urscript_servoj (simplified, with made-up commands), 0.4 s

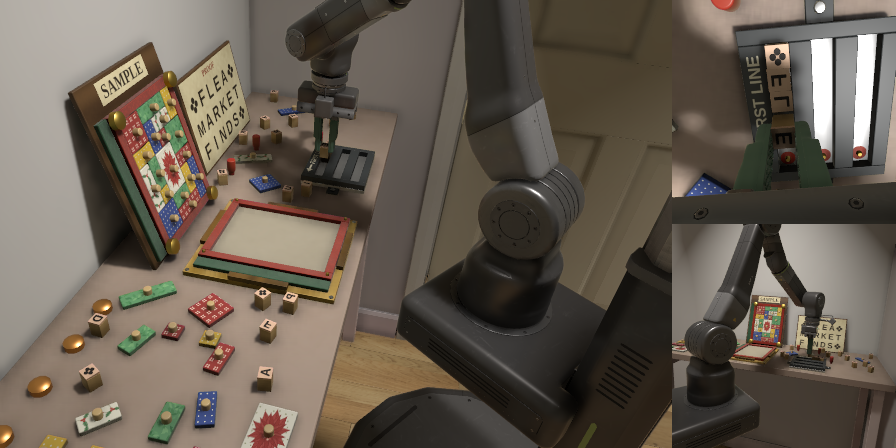R joints -8 33 95 0 53 -118, 510 0 57, 0 0 -100, -80 -60 0, 16. Torso joints 370. Camera -216 677 575, 57 -58 -58, -67 -74 7
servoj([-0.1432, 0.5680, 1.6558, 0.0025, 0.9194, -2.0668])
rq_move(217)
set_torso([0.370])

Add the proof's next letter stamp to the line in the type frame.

servoj([-0.1399, 0.6017, 1.6686, 0.0024, 0.8712, -2.0697])
rq_move(254)
